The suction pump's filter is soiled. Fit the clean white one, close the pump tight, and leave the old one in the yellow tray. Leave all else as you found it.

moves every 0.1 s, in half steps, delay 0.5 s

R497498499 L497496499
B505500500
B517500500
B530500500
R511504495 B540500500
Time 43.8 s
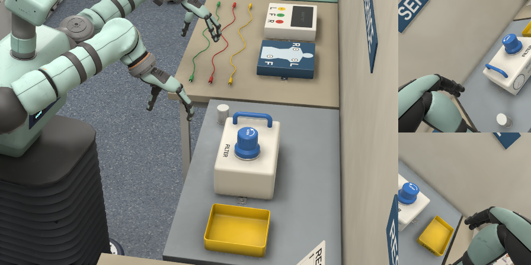C537 R476688527500600500595500468081t513490603i518589604m503590605e397657487 L493694631500600500405500532081t513510603i518411604m503410605e450682703

B543500499
B538500499
L488492503 B526500500
B511500500
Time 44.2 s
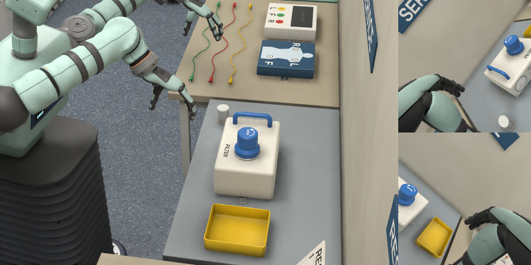C537 R479687526500600500595499468081t513490603i518589604m503590605e401658486 L496693630500600500405501532081t513510603i518411604m503410605e453682702

hold
hold
hold
hold
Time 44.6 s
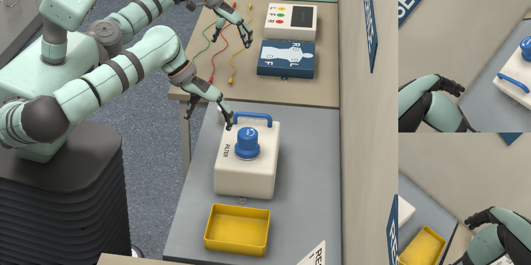C537 R500689519499600500595501468081t513490603i518589604m503590605e417658480 L517695623499600500405499532081t513510603i518411604m503410605e470682696

hold
hold
hold
hold
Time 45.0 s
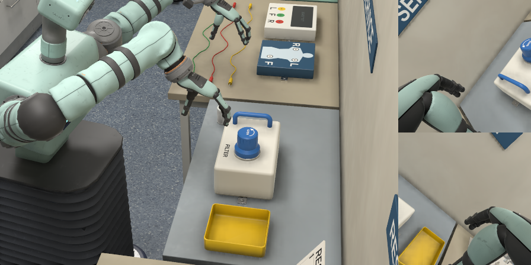C537 R497687520500600500595500468081t513490603i518589604m503590605e419657480 L514693624500600500405500532081t513510603i518411604m503410605e472682695

hold
R489498485500494500500 L502502484500510500500
R476500471500488500500 L506506469500520500500
R473498469500488500500 L504508454500528500500
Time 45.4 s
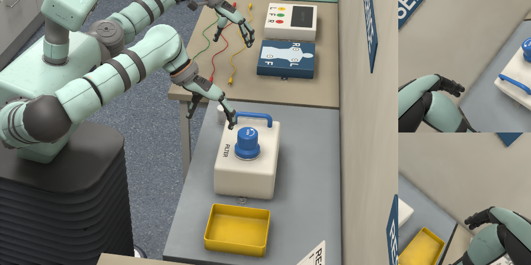C537 R499688519500600500595500468081t513490603i518589604m503590605e419657479 L516694623500600500405500532081t513510603i518411604m503410605e472682695

R474496472500490500500 L502510446500534500500t500499500
R483496486500494500500 L504512446500536500500i500501500m500501500
R494496496 L505512447499536498500t500501500i500501500m500501500
L505514447499536498500t500500501
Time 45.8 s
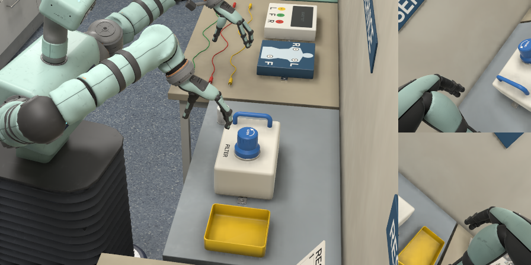C537 R496688517500600500596500472081t513490603i518589604m503590605e416659477 L516695620500600500408500539081t513510603i518411604m503410605e474683693

L507514447500536500500m500501500
L506512445500536500500
L504512446500536500500t500498501i500501501m500501500
L504512446497536499500
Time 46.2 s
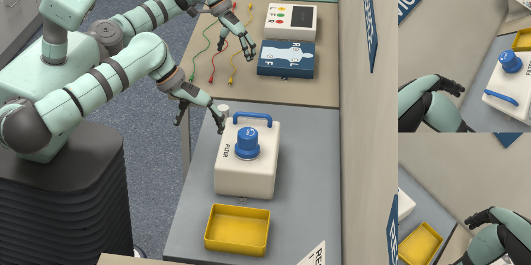C537 R493687513500600500597500477081t513490603i518589604m503590605e412660474 L518698608500600500422500563081t513510603i518412604m503411605e482689686

L504512446497536499500m500501500
L504512446500536500500e525532438
L504512446500536500500i500501500
L504512446499536498500m500501500
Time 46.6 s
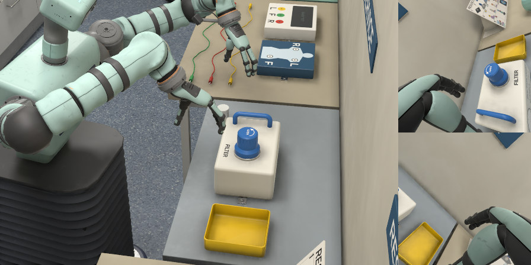C537 R493687513500600500597500477081t513490603i518589604m503590605e412660474 L520702596499600501443499582081t513509603i518412604m503412605e489695676

L505512447499536498500t500499500
L506514449499536498500
L506514449499536498500m500501500
L504514450500536500500
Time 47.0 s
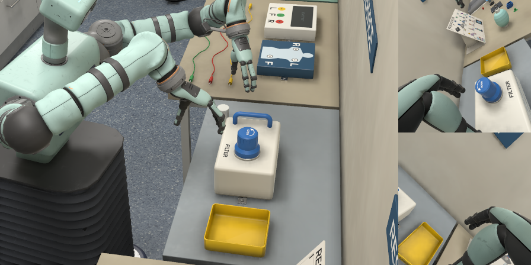C537 R493687513500600500597500477081t513490603i518589604m503590605e412660474 L521705585499600501465499594081t513508604i518413605m503413605e493700667

L504518454500536500500t500499500i500501500m500501500
L503522459499534498500m500501500
L503522463499532498500m500501500
L502522475500528500500m500501500
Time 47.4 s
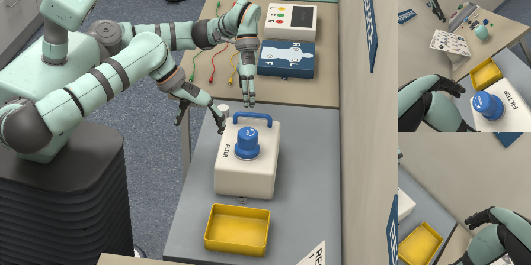C537 R493687513500600500597500477081t513490603i518589604m503590605e412660474 L523708573500600500492500600081t513507604i518414605m503413605e497704653

L499518487500520500500
L498510496499510498500
hold
hold
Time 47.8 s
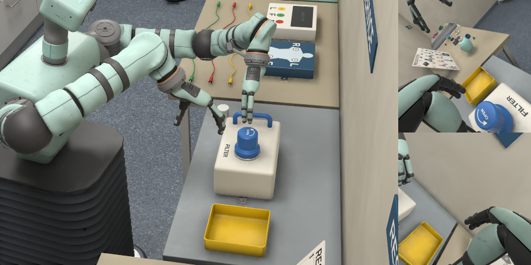C537 R493687513500600500597500477081t513490603i518589604m503590605e412660474 L525713563500600500520500598079t513506604i518415605m504414605e497705640

L496496502
hold
R498498501
L497494503
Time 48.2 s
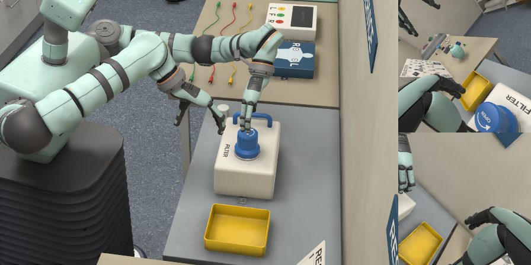C537 R493687513500600500597500477081t513490603i518589604m503590605e412660474 L525717560500600500532500595079t513506604i518415605m504415605e497706633

R496496502
hold
R497496503
hold
hold
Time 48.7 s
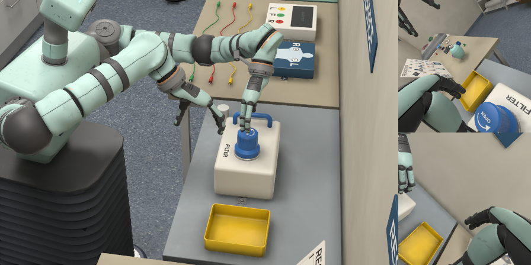C537 R493688513500600500597500477081t513490603i518589604m503590605e412660474 L525717560500600500532500595079t513506604i518415605m504415605e497706633

L496516502t500497501i500503501m500501500
L495536502t500490502i500507502m500504501
L495548504t500494500i500506500m500505500
L497550503t500494499i500506499m500507500
L496544502t499493499i500508499m500511500
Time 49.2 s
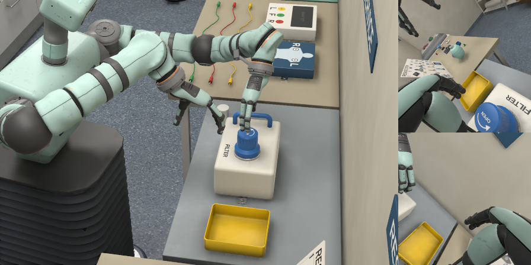C537 R493687513500600500597500477081t513490603i518589604m503590605e412660474 L525717560500600500532500595079t513506604i518415605m504415605e497706633

L496534502t499490500i500510500m500512500
L496518502t500490500i500511500m500512500
Li500504500m500501500
Lt501483498i500510499m500502499
